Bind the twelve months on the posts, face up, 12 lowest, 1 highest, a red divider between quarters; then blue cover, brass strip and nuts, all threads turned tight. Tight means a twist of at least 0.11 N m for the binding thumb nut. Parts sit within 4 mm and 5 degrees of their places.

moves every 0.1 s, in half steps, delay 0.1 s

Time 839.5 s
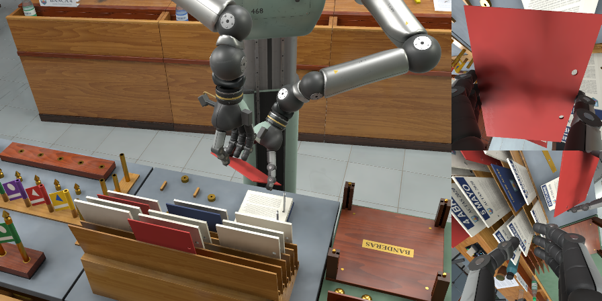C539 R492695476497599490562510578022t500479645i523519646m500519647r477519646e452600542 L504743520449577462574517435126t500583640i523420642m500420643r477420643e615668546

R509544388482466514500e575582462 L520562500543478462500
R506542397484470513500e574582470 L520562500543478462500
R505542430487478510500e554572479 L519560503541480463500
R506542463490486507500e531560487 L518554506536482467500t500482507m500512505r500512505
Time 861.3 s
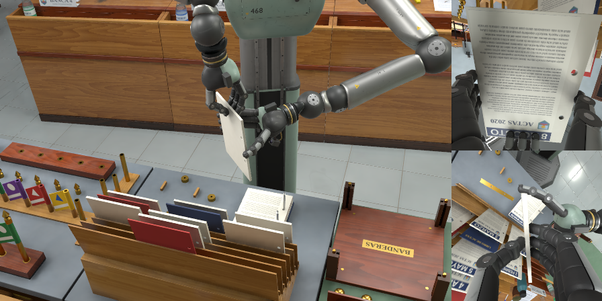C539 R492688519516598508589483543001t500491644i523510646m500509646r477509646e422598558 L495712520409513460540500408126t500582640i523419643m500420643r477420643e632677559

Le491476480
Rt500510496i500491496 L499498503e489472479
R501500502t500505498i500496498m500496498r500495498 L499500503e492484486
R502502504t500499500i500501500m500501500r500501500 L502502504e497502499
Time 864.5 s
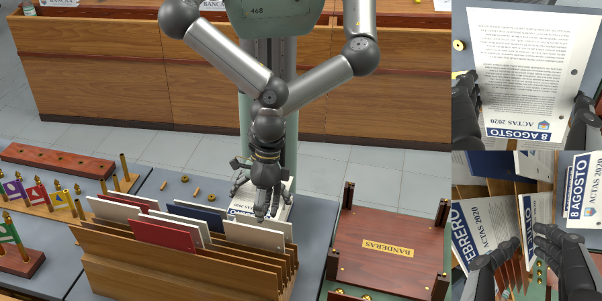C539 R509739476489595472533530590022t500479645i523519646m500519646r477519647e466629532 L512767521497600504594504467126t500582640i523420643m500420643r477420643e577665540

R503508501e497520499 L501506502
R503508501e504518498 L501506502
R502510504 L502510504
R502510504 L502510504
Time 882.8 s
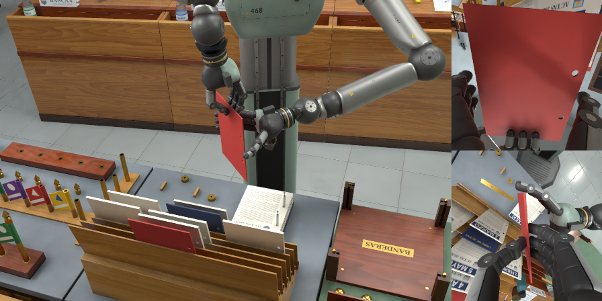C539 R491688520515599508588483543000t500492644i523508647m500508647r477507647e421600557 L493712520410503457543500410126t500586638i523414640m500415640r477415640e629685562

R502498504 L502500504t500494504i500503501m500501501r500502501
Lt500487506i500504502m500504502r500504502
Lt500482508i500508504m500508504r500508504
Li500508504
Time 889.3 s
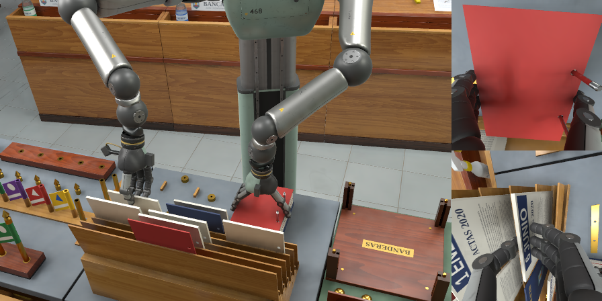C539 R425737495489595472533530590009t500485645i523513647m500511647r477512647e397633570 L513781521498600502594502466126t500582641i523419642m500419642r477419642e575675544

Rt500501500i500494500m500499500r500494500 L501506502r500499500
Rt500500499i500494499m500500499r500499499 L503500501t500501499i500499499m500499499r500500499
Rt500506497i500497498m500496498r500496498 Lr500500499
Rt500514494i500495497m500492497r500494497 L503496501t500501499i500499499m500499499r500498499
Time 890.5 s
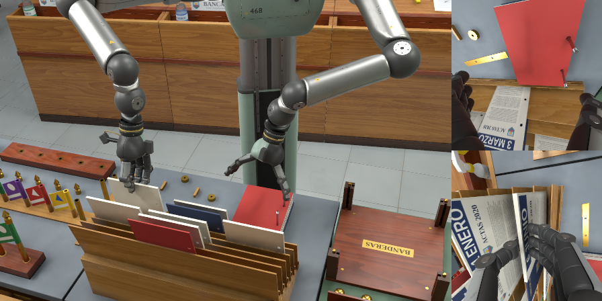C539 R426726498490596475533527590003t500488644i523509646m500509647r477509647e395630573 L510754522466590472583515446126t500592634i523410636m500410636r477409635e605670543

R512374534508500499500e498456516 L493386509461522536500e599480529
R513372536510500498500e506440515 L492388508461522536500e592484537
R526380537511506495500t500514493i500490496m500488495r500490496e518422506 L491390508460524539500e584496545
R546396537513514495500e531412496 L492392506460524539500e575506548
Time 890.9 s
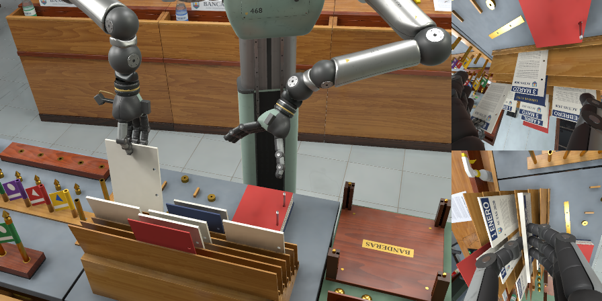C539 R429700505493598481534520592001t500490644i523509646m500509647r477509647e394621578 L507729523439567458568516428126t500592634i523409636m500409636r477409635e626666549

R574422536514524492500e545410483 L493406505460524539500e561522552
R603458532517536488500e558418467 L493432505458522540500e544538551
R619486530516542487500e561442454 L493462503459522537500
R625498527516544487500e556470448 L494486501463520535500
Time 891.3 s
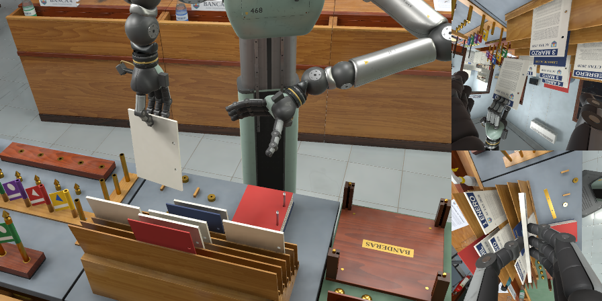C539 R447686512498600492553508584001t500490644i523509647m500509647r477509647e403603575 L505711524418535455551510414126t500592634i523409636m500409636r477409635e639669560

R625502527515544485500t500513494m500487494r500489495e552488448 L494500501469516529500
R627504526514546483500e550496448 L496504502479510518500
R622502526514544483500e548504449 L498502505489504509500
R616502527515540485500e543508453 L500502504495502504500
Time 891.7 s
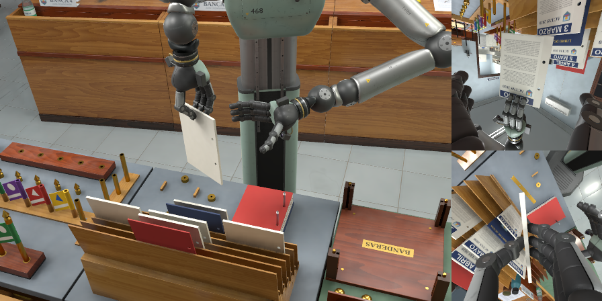C539 R474687516507600502578493562000t500490644i523509647m500508647r477509647e414598565 L504710524409512460541501409126t500592634i523409636m500409636r477409635e640677565

R594502521512534488500e534508464
R560500513507522491500
R530498509502510495500
R509498505501504497500
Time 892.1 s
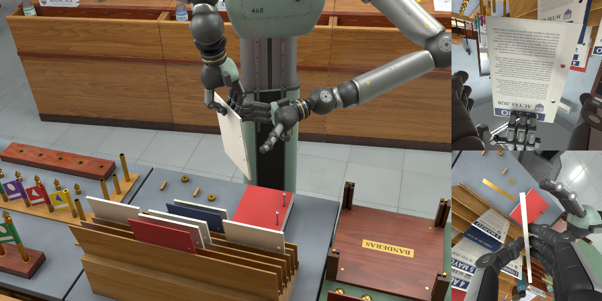C539 R492687520515599507589483543000t500490644i523509647m500508647r477509647e421600557 L504710524409511460540500408126t500592634i523409636m500409636r477409635e640678565

hold
hold
hold
Rt500512495m500486493
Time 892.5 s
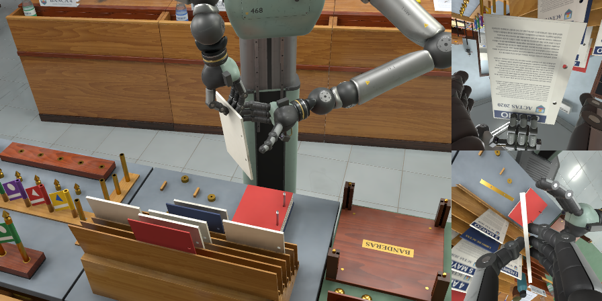C539 R492687520516598508589483543000t500490644i523509647m500508647r477509647e421600557 L503710524409511460540500408126t500592634i523409636m500409636r477409635e640678565

hold
R499498503 L499498503
L497498503
hold
hold
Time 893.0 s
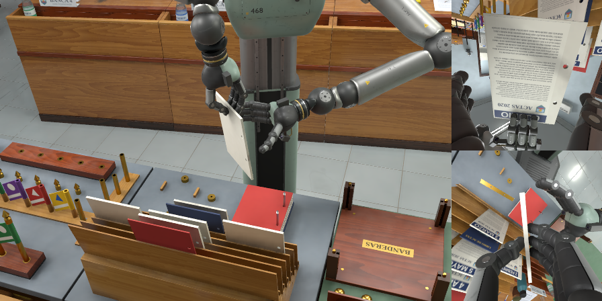C539 R492687520516598508589483543000t500490644i523509647m500508647r477508647e421600557 L503710524409511460540500408126t500592634i523409636m500409636r477409635e640678565

hold
L493500499
L482502494500498500500
L471502488499498498500
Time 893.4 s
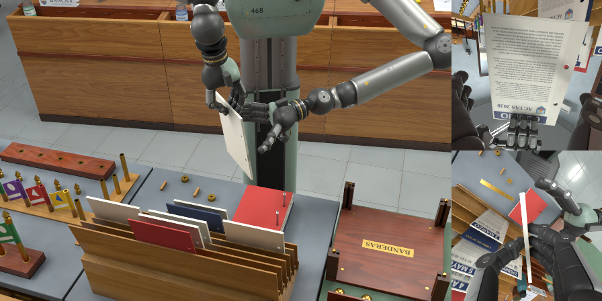C539 R492687520516598508589483543000t500490644i523509647m500508647r477508647e421600557 L501711524409511460540500409126t500592634i523409636m500409636r477409635e638679564

L466504486499498498500t500498501i500503502m500503502r500501501
L469502487499498498500t500495504i500507505m500507505r500505504
L479502492499498498500t500491506i500510507m500510507r500508506
R502498504 L490498498t500489507i500511507m500508505r500511507
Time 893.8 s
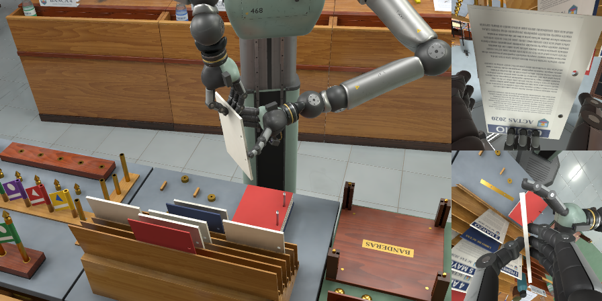C539 R491687520516598508589483543000t500490644i523509647m500508647r477508647e421600557 L495712521410512459542499409126t500590636i523412638m500413638r477411637e633681561

Lt500495504i500506504m500506504r500505504
Rt500511495m500485492 L502498504t500501499i500502501m500505503r500505503
Lt500500499m500501500r500499500
Lt500492504i500505502m500503501r500503501
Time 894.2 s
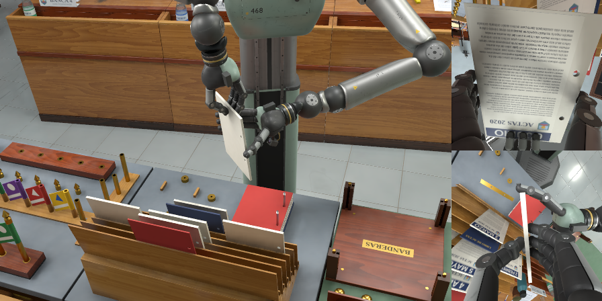C539 R492687520516598508589483543000t500490644i523508647m500508647r477508647e421600557 L495712520410512458542499409126t500586638i523419642m500419643r477418642e632681561

Lt500484508i500508504m500506503r500507503
Lt500479509i500511505m500509504r500510504
hold
Rt500509497i500493497m500489495r500493497 Lt500481508i500513505m500511504r500510504
R502502504t500503499i500498499m500496498r500498499 L502502504r500511504
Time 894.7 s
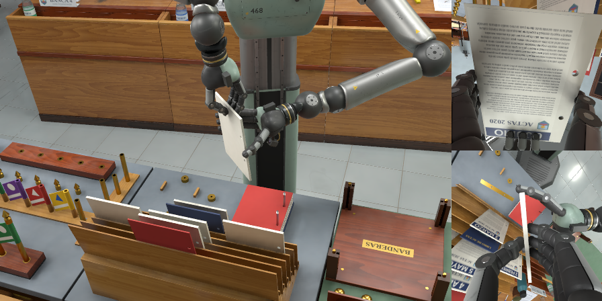C539 R491688520516598508589483543000t500490644i523508646m500508646r477508647e421600557 L495712520410512458542499409126t500582640i523419643m500419643r477419642e632681561

Rt500499500i500501500m500501500r500501500 L502504504
R501498502 L501502502m500510504r500510504
R498486501t500499500i500501500m500501500r500501500 L501502502501498497500
R496464502r500501500 L505512502508494492500
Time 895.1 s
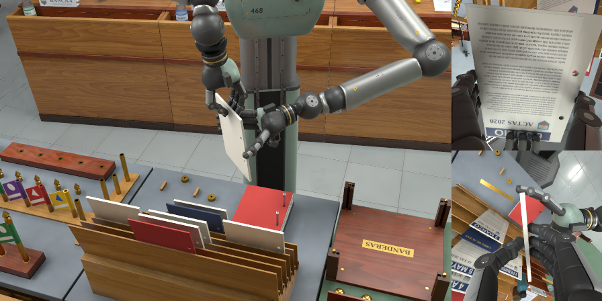C539 R491688520516598508589483543004t500488644i523510647m500509647r477509647e421600557 L495713520410512458542499409126t500583640i523420643m500420643r477420643e631682561

R492448497498498501500t500498500i500503500m500503500r500503500 L510524504516490487500
R485466480495490504500t500493500i500508500m500508500r500508500 L515540504527486476500
R475496456492484508500t500492500i500509500m500509500r500509500 L517552504536482467500
R463524429488474512500e533492481 L519560503540478466500e482470468
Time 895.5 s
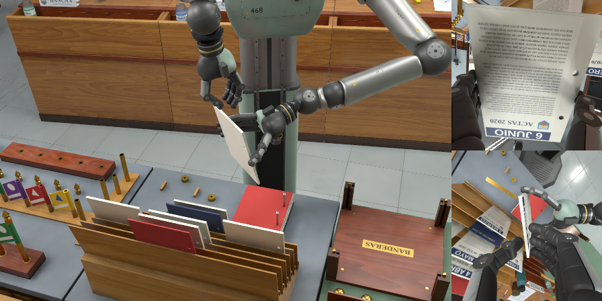C539 R489680516514599506587485547012t500484644i523514647m500514647r477514647e421597559 L497720521417531454550506414126t500583640i523420643m500420643r477420643e632680560

R454540407485468515500e539496475 L520562500542478465500
R448544398483464516500e539506470 L518562501541478463500
R446548399481462517500e536514467 L520560500541478463500
R447548401479462518500 L520560502541478463500
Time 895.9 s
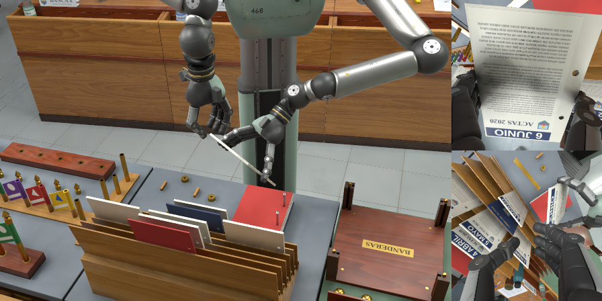C539 R478689496503600498574500567022t500479644i523519647m500519647r477519647e428597554 L502735521436563456566515427126t500583640i523420643m500420643r477420643e626674553

R446546399479462518500e524536466 L521560504541478463500
R448546398481462517500e515556463 L520562502541478463500
R449546400480464515500e511560465 L520564500541478463500
R453544409480466515500e509558470 L518564501541476463500
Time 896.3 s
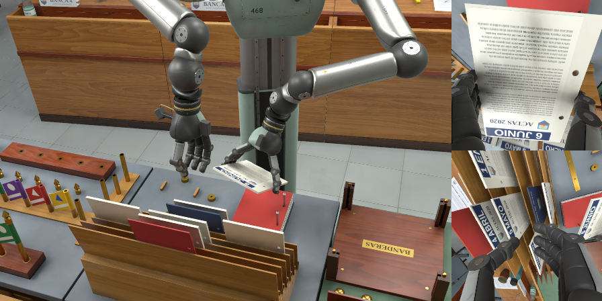C539 R466700474493598484551517584022t500479644i523519647m500519647r477519647e433604547 L506748520463588470581515444126t500583640i523420643m500420643r477420643e610672545

R461544423482470514500e509552476 L519564503543476462500
R477544456489482509500 L519558503540480466500
R493546483493490505500e501540487 L517550504533482471500e406486494
R503546503e493544490 L515534504522488480500e429478496
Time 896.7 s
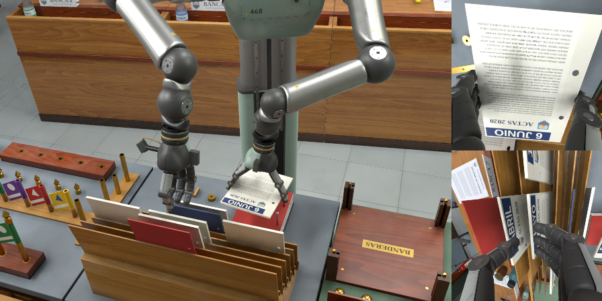C539 R457710459489596473534529590022t500479644i523519647m500519647r477519647e435614542 L511763521490599495592507461126t500583640i523420643m500420643r477420643e588672542

R505544511 L510516502513494490500e457484497
R506528508 L505506502505496496500
R504512505
L503496503500500500500
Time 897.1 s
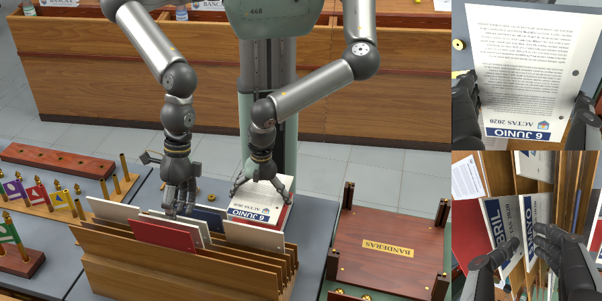C539 R458718460489595472532530590022t500479644i523519647m500519647r477519647e433621541 L512766521498600502594503467126t500583640i523420643m500420643r477420643e578669541

hold
hold
Li500511505m500509504r500511505
hold
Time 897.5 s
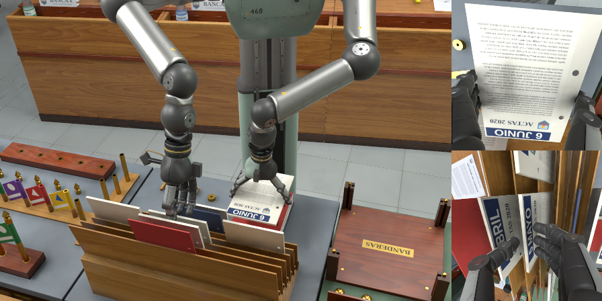C539 R458719460489595472532530590022t500479644i523519647m500519647r477519647e433621541 L512766521498600503594503466126t500583640i523420643m500420643r477420643e578669541

R503500503 L501502502
R503504503 L501506502500498500500e488492498
R503508503 L502508504e486490497
R502508504499500498500 L501506502e488492498
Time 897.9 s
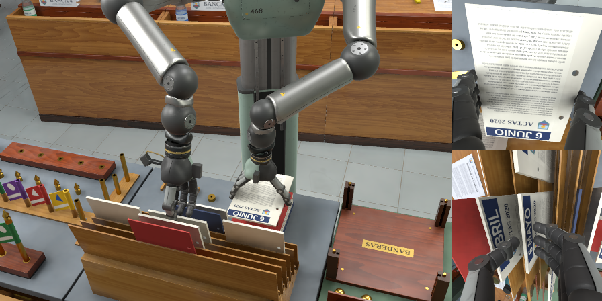C539 R458720460489595472532530590022t500479644i523519647m500519647r477519647e433621541 L512768521498600503594503467126t500583640i523420644m500420643r477420643e577668541

R502508504 L501508502500500500500
R502508504 L501508502
R503508503 L502508504
R503508503 L503508503
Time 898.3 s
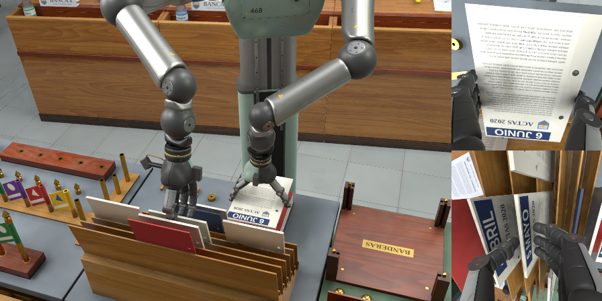C539 R458722460490595472533530590022t500479644i523519647m500519647r477519647e433622541 L512770521498600503594503467126t500583640i523420644m500420643r477420643e576668541

R503506503 L503506503
R503504503 L503504503
hold
L501500502
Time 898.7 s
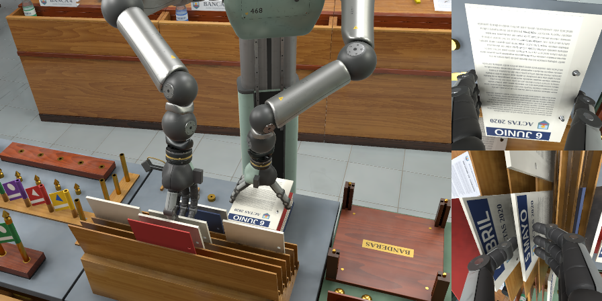C539 R458724460490595472533530590022t500479644i523519647m500519647r477519647e433623541 L512771521498600503594503467126t500583640i523420644m500420643r477420643e576669542

L501498502
hold
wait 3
L503496503
hold
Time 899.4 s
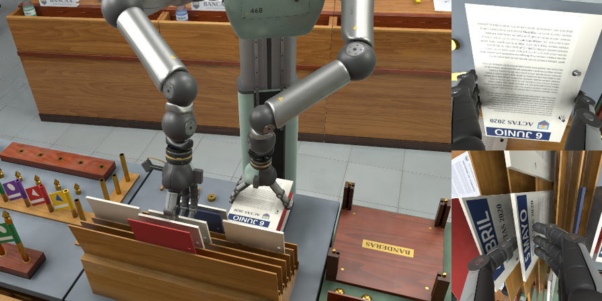C539 R458723460490595472533530590022t500479644i523519647m500519647r477519647e433623541 L512772521498600503594503467126t500583640i523420644m500420643r477420643e576669542

L503496503
hold
hold
Rt500501501i500497500m500497500r500496500 L503514501
Rt500504501i500494500m500494500r500494500 L503532501i500511504m500508503
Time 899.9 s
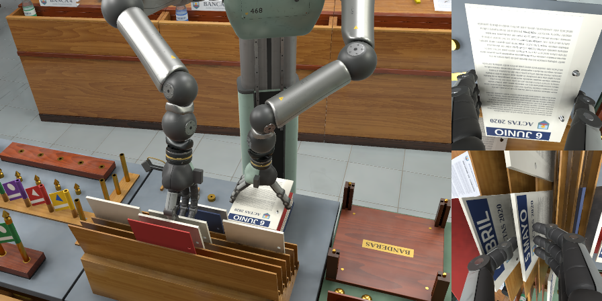C539 R458723460490595472533530590022t500479645i523519647m500518647r477519647e433623541 L512773521498600503594503467126t500583640i523420644m500420643r477420643e576670542

L502542504
Rt500505500i500494500m500494500r500494500 L502540504t500486506i500508503m500506502r500509503
Rt500506500i500494500m500494500r500494500 L502528504t500496502i500502501m500502501r500503501
Rt500506500i500494500m500494500r500494500 L503514501t500501500i500499500m500499500r500499500
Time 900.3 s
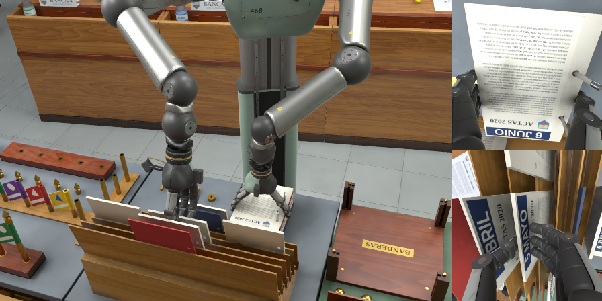C539 R458724460490595472533530590012t500483645i523513647m500512647r477513647e433623541 L512781521498600503594503467126t500583640i523420643m500420643r477420643e574673544

Rt500506500i500494500m500494500r500494500 L501504502t500501500r500499500
Rt500502499i500498499m500498499r500498499 Lt500500499i500499500m500499500r500499500
Rt500509496i500496498m500496498r500495498 L502496504t500500499i500499499m500499499r500499499
Rt500516492i500493496m500493496r500492496 L502492504499500503500t500503498i500497498m500497498r500497498
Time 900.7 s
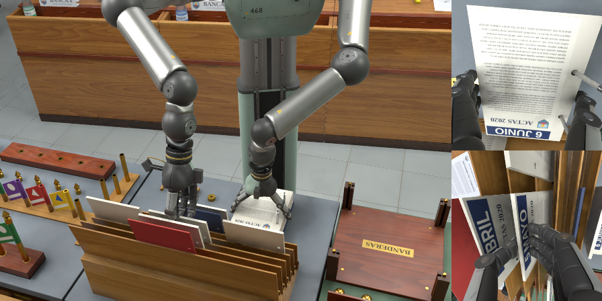C539 R458723460490595472533530590007t500485646i523510647m500510648r477510648e433623541 L512782521498600503594503467126t500585639i523418643m500418642r477418642e573674545

Rt500519490i500491495m500490495r500490495 L502472504491504508500t500508494i500493494m500494495r500494495
R502494504t500518491i500491496r500490495 L501448506483510516500t500510493i500491493m500492494r500492494
R504488505500500500500i500491496m500490496r500490495 L499418507472516525500t500506495e606484488
R506474508 L497394508464520533500t500502498i500496497e621480494
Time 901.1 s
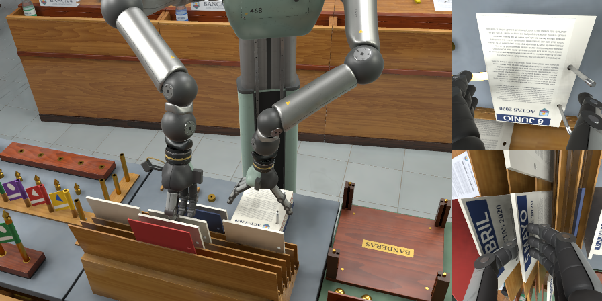C539 R458723461490596472533529590004t500487645i523509646m500509646r477509647e433623541 L511774521490599494592507462126t500592634i523411637m500412638r477412638e581672543

R507442517503500501500r500490496 L496384510461522536500
R508408525506500499500 L493382509461522536500
R509388531507500497500 L493386509461522536500
R511376537507500497500 L493384509459524537500e605476527
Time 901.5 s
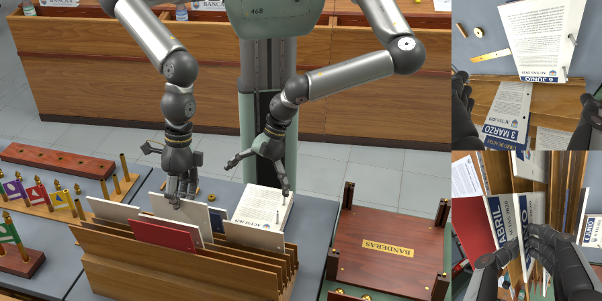C539 R460706465491597476533525591003t500488644i523509646m500509646r477508646e431615544 L509747522459586469580517442126t500592633i523409636m500409636r477409636e612666544

R511372537508500499500 L493384509459524537500e597480535
R515376539510502498500e522428521 L492386508459522537500e592492543
R524392551513510495500e531420526 L494392507459522537500e584506549
R535416566514520492500t500513494i500490496m500489495r500489495e530422531 L493400505459524537500e572516552
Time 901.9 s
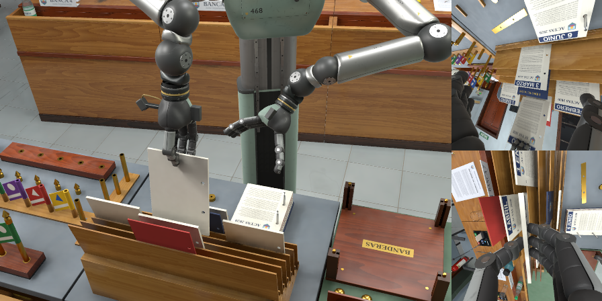C539 R463681473494598483536518592001t500490643i523509646m500509647r477509647e433599550 L507722524433560456564517425126t500592633i523409636m500409636r477409636e632663552

R545458585515532489500e511452526 L492424506459524537500e555534553
R555498598516542487500e494478518 L491454504457522538500e536550550
R558526606517548484500e481498512 L490482502459520537500
R561534607519550483500e472514505 L491496499464518533500
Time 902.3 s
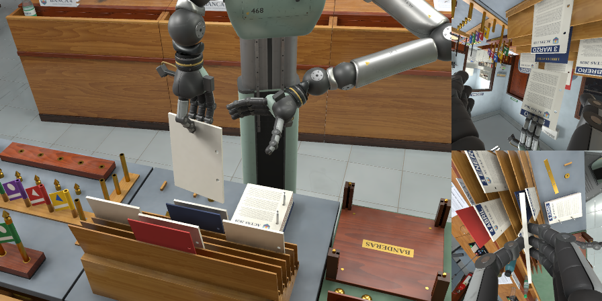C539 R475678493501600495562503578001t500490643i523509646m500509647r477509647e431592556 L504710525414527456547507412126t500592633i523409636m500409636r477409636e640672562

R561538607519550483500e463530500 L496504500473514524500
R562536604517550484500e461536501 L498504501482508514500
R554530590513542486500e466536502
R542522573512534488500e474530500
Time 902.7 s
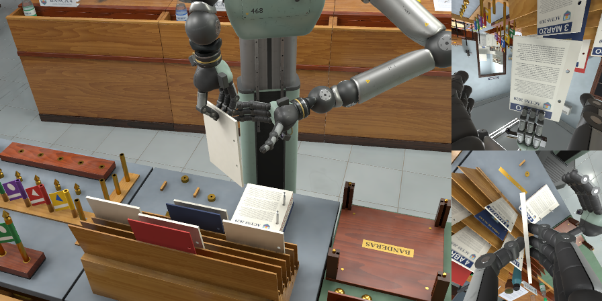C539 R487685512510599504583489555001t500490643i523509646m500509647r477508647e425596557 L504710524409512460541500409126t500592633i523409636m500409636r477409636e640676564

R526514545508520492500
R512506519505508496500
R504500505501502497500t500512495i500489495
hold
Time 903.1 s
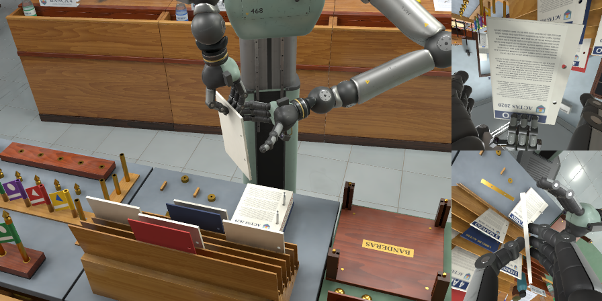C539 R492687520515599508589483543001t500490643i523509646m500509647r477508647e421600557 L504710525409511460541500409126t500592633i523409636m500409636r477409636e640677565

hold
hold
hold
hold
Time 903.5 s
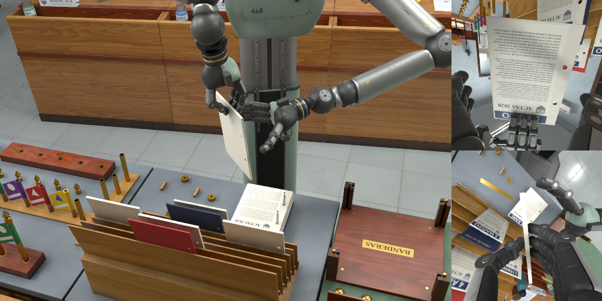C539 R492687520516598507589483543001t500490643i523508646m500508647r477508647e421600557 L504710524409511460541500409126t500592633i523409636m500409636r477409636e640677565

R499500503 L499500503
hold
hold
L499498503
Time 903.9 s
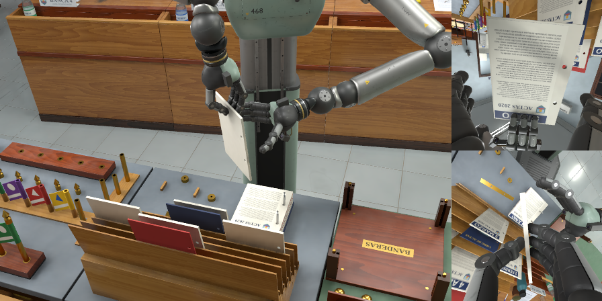C539 R492688520516598507589483543001t500490643i523508646m500508647r477508647e421601557 L503711524409511460541500409126t500592633i523409636m500409636r477409636e640677564

hold
Rt500511496m500488495r500488495
L496500500
L488500497
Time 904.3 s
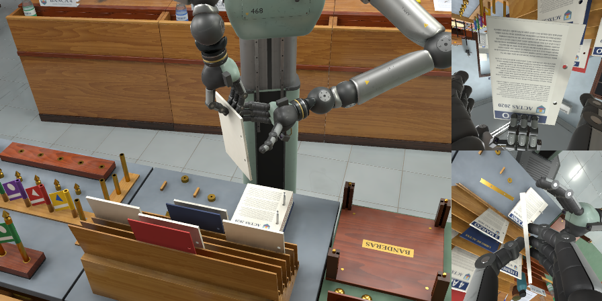C539 R492688520516598507589483543001t500490643i523508646m500508647r477508647e421601557 L503711524409511460541500409126t500592633i523409636m500409636r477409636e639677564

L476500491498498501500
L465502484496498502500
L463502485496498502500t500499501i500505503m500504503r500504503
L474500489t500496504i500508506m500507505r500507505
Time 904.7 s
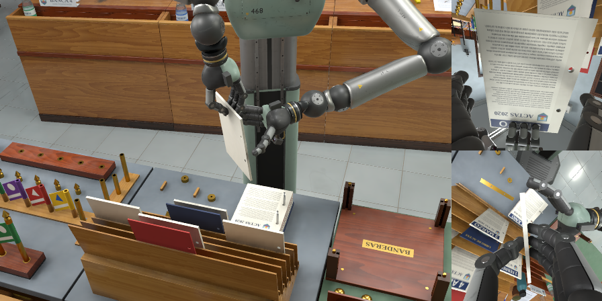C539 R492688520516599507589483543001t500489644i523508646m500508647r477507647e421601557 L497711522409510459541499409126t500592633i523409636m500409636r477409636e635680562

L484500494500498500500t500492506i500511507m500510507r500510507
Lt500489508i500507505m500505504r500505504
Lt500495503i500506503m500505503r500505503
L502498504t500499501i500501501m500505503r500505503
